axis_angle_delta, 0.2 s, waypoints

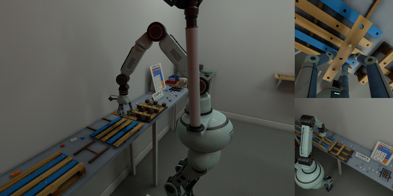R 406 175 903, 1 3 -100, 3 -100 -3, 29, tips 0 -29 147, 14 12 144, -15 12 144. Base. Camera -295 964 1433, 51 -78 -37, -84 -54 -2

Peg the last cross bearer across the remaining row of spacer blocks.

position: 0.1 -9.7 0.0; rotation: -0.92 0.40 -0.01 1.2; gripper: 1.4; thumb: 0.0 1.0 -0.3; index: -0.1 -0.6 -0.1; middle: 0.2 -0.6 -0.2
base: 0.0 0.0 0.0
